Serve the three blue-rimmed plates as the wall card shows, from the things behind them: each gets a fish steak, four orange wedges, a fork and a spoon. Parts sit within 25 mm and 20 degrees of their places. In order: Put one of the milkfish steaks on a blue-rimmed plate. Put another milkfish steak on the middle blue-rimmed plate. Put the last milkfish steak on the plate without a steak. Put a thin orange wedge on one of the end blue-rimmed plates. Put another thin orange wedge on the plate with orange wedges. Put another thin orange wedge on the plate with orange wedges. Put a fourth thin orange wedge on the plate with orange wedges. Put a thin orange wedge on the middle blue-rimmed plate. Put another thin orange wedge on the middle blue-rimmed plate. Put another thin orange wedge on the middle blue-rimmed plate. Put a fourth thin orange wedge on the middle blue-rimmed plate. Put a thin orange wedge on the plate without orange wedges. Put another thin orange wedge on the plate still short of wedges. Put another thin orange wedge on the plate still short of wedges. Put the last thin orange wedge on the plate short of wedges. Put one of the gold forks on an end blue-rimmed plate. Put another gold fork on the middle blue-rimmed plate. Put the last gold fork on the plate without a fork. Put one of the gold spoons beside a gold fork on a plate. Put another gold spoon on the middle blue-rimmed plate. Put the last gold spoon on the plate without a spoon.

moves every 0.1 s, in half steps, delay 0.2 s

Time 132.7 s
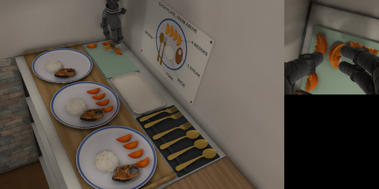C541 R483677552498597524567519428026t500475677i515524678m485524678e486531440

hold
R496500498
R496500498
hold
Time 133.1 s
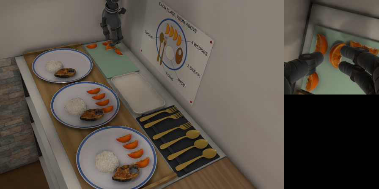C541 R482677552498597525566519428026t500475677i515524678m485524678e486531439

R499498499
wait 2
R494510497499502499500t500505500i500495500m500495500e501532501
R493522495500504497500
R496524496t500505500i500495500m500495500
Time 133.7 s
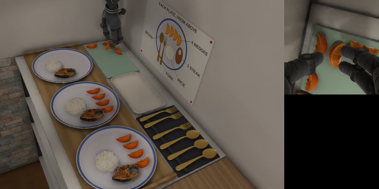C541 R482677552498597525566519428026t500475677i515524678m485524678e487531439

R496514498t500505500i500495500m500495500
R496506498t500505500i500495500m500495500
Rt500505500i500495500m500495500e506532497
R497496500t500505500i500495500m500495500e507536493
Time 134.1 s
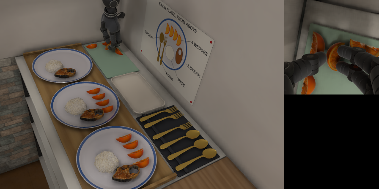C541 R482682551500597524565519427015t500481677i515518678m485518678e487536439

R497498497500502500500t500505500i500495500m500495500e504530496
R495498491500508500500t500502499i500499499m500499499e504522496
R489500483500516500500t500503498i500499499m500498499
R484500471500530500500
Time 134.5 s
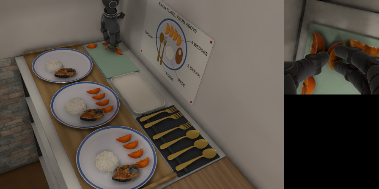C541 R482682551500597525565519426006t500485677i515513678m485514679e489541437

R483500458500546500500t500504498i500498499m500497499
R484500447500562500500t500504499
R485502440500572500500
R488502434500576500500e509522486
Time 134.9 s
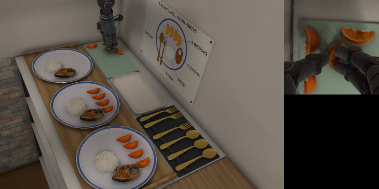C541 R480682546505597524547519414005t500486676i515513678m485513678e492542433

R493502433499576501500e508518488
R496502430497576500500
R502504422499578499500
R503504412499576499500e511516482
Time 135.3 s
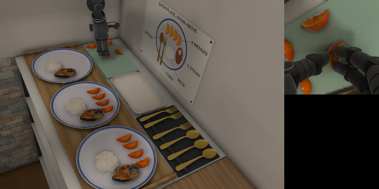C541 R478682532516597519495520402003t500486677i515512677m485512677e495545428

R509504404497572500500e512502481
R512502410497558500500
R510502423497544500500
R508502444497528500500
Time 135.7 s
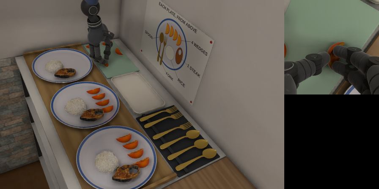C541 R480682514524597507444520420003t500486677i515512677m485512677e499547422

R503502465497514500500
R501502483
R499502493499502499500
hold
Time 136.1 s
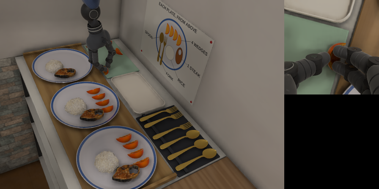C541 R482682501524597501427519434003t500486677i515512677m485512677e502548416

hold
R499506496507508505500t500502499m500499500
R499508493514518509500t500501500m500501500
R499512490518520511500t500499500i500502500m500502500
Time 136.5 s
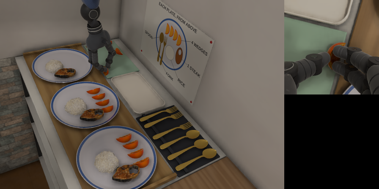C541 R482682501525597501427519435003t500486677i515511677m485512677e502548416

R499516490517518509500t500498500i500504501m500503500
R497516494510512507500t500497499i500506501m500504500
R497512497t500493499i500511502m500509501
Rt500492499i500514502m500512501
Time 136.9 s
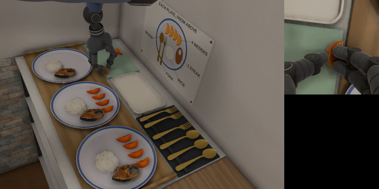C541 R482683500519598509417521448008t500482677i515512676m485513677e507551406

Rt500492500i500513502m500512501
Rt500497500i500511502
Rt500501500i500510502m500509502
Rt500505500i500500502m500500502
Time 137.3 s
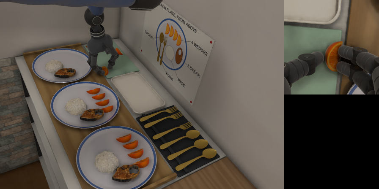C541 R482684500517598510416520449025t500474676i515521677m485521676e507552405

R493502498t500505500i500499501
Rt500505500i500498501m500498501
Rt500505500i500497501m500497501
Rt500505500i500497501m500497501
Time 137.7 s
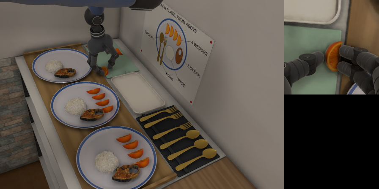C541 R481684500517598510416520449022t500476677i515521677m485521677e507552404

Rt500499500i500496501m500497501
R499498501t500502499i500499500m500500499
R499490501t500505498i500498499m500498499
R500476500t500506498
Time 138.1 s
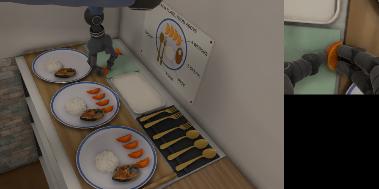C541 R481684500517598510416520449017t500479677i515519678m485519678e507552405

R499458499501500499500i500497498m500497499
R496458498m500496499e501478499
R496476498
R497494500i500496499
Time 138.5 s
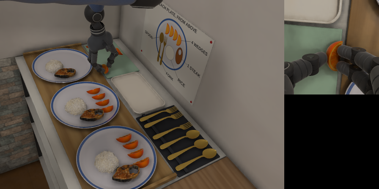C541 R482680500517598510416520449016t500481676i515519678m485519678e508549403

hold
hold
hold
hold
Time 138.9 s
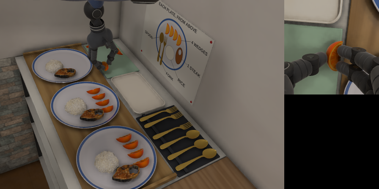C541 R481677500518598510416520449015t500481676i515519678m485519678e508547403

R496494498
hold
R497494500
hold
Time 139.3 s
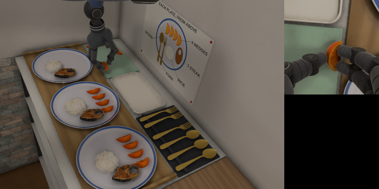C541 R481677500518598510416520449015t500481676i515519678m485519678e508547403

hold
R492482500500510500500
R483470499500524500500
R469470496500546497500
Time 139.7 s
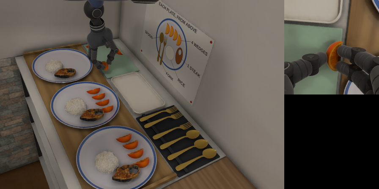C541 R481676500518598510416520450015t500481676i515519678m485519678e508547403

R456478494499566499500
R449486495500578500500e474510554
R449494495499582499500
R449498492499582499500
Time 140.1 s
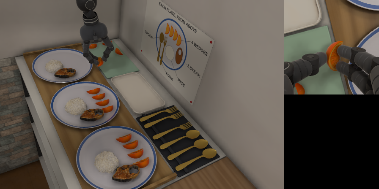C541 R474671499520598503403520486015t500481676i515519678m485519678e506547409

R449498492499584499500e470496555
R449500492497582500500e468464560
R449502495500580500500e466446561
R455516495500574500500e467448555
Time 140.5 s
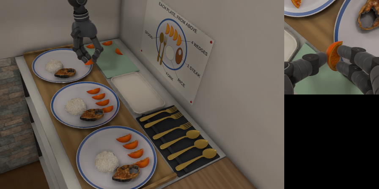C541 R464671498519598491414521546015t500481676i515519678m485519678e500548420

R463530496499564501500e470466547
R476542495499544501500e479496533
R487544495500520500500e488520517
R496528498
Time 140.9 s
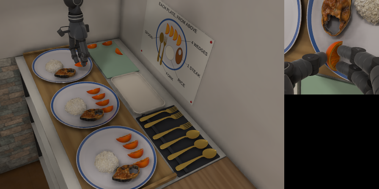C541 R455677496512598482448522583015t500481676i515519678m485519678e492537432

R497512497
R497498500501500501500
hold
hold
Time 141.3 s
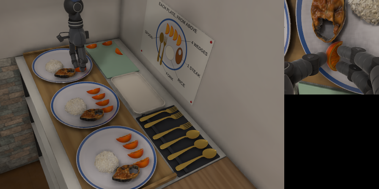C541 R455682496511598481452521585015t500481676i515519678m485519678e491540434

Rt500501500i500498499m500498499
R497496500t500499500i500500501m500499500
Rt500498500i500502500m500502500
Rt500498500i500503500m500503500
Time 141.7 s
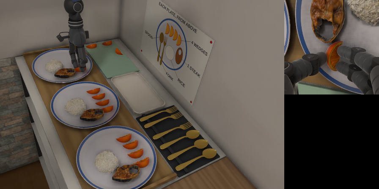C541 R455682496510598482452521585016t500481676i515519678m485519678e491540434

Rt500497500i500505500m500505500
Rt500497500
Rt500497500
R497494500t500497500i500502500
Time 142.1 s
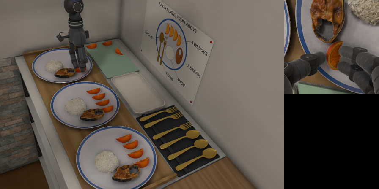C541 R455682496510598482452521585022t500478676i515522678m485522678e491540434

R500476503t500498500m500501500
R507458510501500499500
R524450538506500500500
R544452568510500502500e503474497
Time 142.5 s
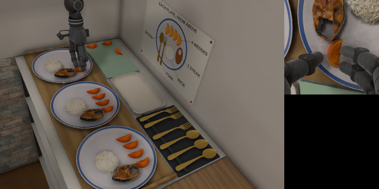C541 R455679497510598482452521585027t500475676i515524678m485524678e491539433

R560466592514502503500e497488503
R568484603517502503500e494502511
R572496608517500503500e491512517
R573494612520500504500e488516519
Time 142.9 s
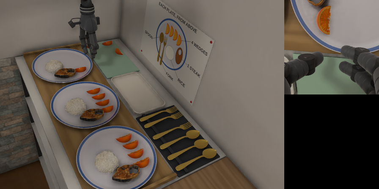C541 R466672513508599490452513587028t500474676i515525678m485524678e492534433

R571504606520502504500e485530522
R570500605521502502500e482530525
R564504596520500501500e478532532
R555512583517500501500
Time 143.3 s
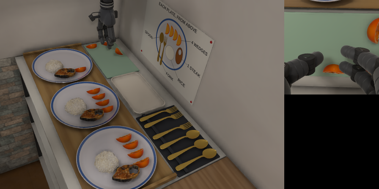C541 R482671537504600502453500588028t500474676i515525678m485525678e488537438

R533524554511500500500
R517530528507500499500
R504520510
hold
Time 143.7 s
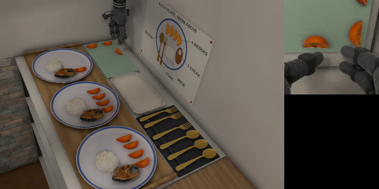C541 R493676553503599510453492588028t500474676i515525678m485525678e483543444

hold
hold
R497512500501500499500
R497524500
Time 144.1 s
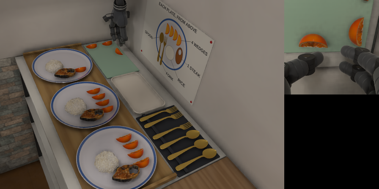C541 R493677554503599512453491588028t500474676i515525678m485525678e482545444

R492528491
R489522483
R487510477
R484496477
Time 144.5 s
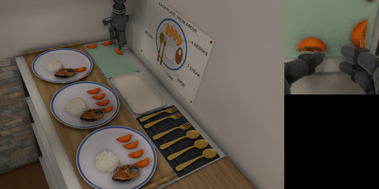C541 R493683553504599512453491588028t500474676i515525678m485525678e482548444

R489476485t500499500
R497460497500504500500e500480503
R499460499497528500500
R496472490494554503500
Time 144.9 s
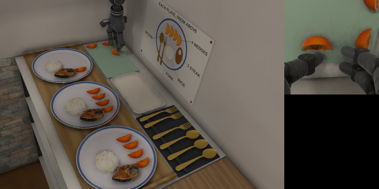C541 R491681549504599513453491588028t500474676i515525678m485525678e486547440

R496484484496570504500
R498494483496578504500e490530510
R496500481496580504500e487530515
R495496483496580504500e487528512
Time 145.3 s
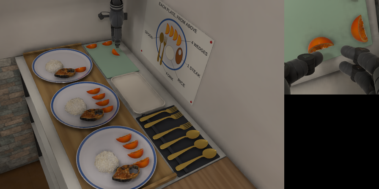C541 R491676547506600508494492600028t500474676i515525678m485525678e486547440

R495496480495580507500e491534505
R495496480497578506500e494532503
R498498480497578506500e496530496
R499498482500574506500e502530493
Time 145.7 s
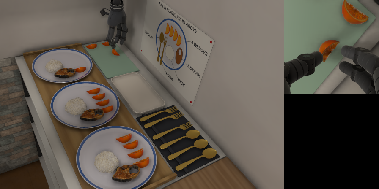C541 R491676543504600502552496585028t500474676i515525678m485525678e486552440

R498508486501556504500e500530497
R496514490500534503500
R496510496499516501500
hold
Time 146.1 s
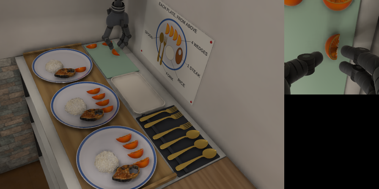C541 R491677540501600500586499551028t500474676i515525678m485525678e487557437

hold
hold
hold
hold
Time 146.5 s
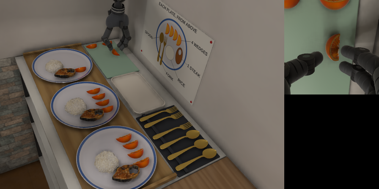C541 R491678540501600499588500548028t500474676i515525678m485525678e487559437

R491510505503496500500t500504500i500495500m500495500
R487524509503492500500
R488524505t500504500i500495500m500495500
R494516500500498500500t500504500i500495500m500495500
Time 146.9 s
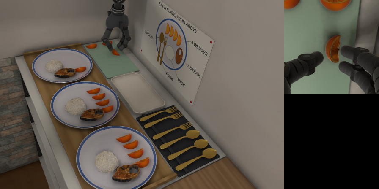C541 R490680540500600500587500550025t500475676i515523678m485523678e487559437

Rt500504500i500495500m500495500
R496500498t500504500i500495500m500495500
R497496500t500504500i500494500m500495500
R496496498500498500500t500501499i500498499m500499499
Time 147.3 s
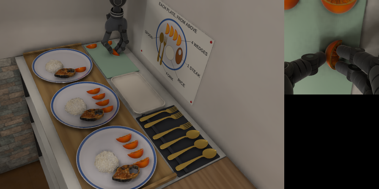C541 R489684541500600500586500551015t500480676i515517678m485517678e485562438

R496498493500490500500t500503499i500498499m500498499
R495498483500480500500
R494498473500464500500t500504499i500497499m500497499
R494498464500446500500e518484484
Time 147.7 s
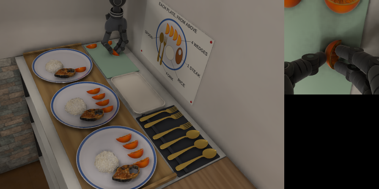C541 R489684540500600501583500556013t500480677i515516678m485516678e486562438

R493496460500432500500e521478478
R493496457500422500500e521478481
R492498461499418501500e515476484
R494498464499418501500e512476489
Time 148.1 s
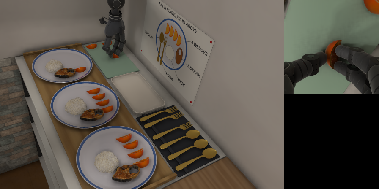C541 R488684532500600501552499586012t500481676i515515678m485515678e491557432

R494498467497418500500e507476490
R494498467499418499500e507474493
R494498467500418500500
R494500470499418501500
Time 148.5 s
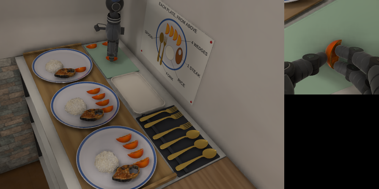C541 R487683525500600501491499600011t500481676i515515678m485515678e495550428

R494500470499418501500
R494500470499416499500e501470499
R494498470499416499500e500466503
R494498470497418500500e500474503
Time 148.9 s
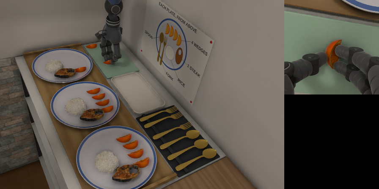C541 R486684518500600501434499575011t500481677i515515678m485515677e497544424

R494500470499418501500e500474500
R491500467500418500500e510494485
R491500464499418499500e513500482
R490500463499418499500e512504481
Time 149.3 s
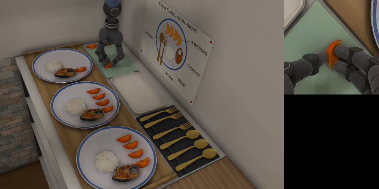C541 R485684512499600500402499522011t500481677i515515678m485515677e498536423

R491500464500426500500
R491500464500438500500e512500478
R491500473499456499500e508502488
R494500481499474499500e505516490
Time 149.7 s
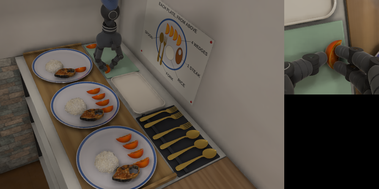C541 R484684504500600500406500465011t500481677i515515678m485514677e501535418

R496500493500488500500
R497500497
hold
hold
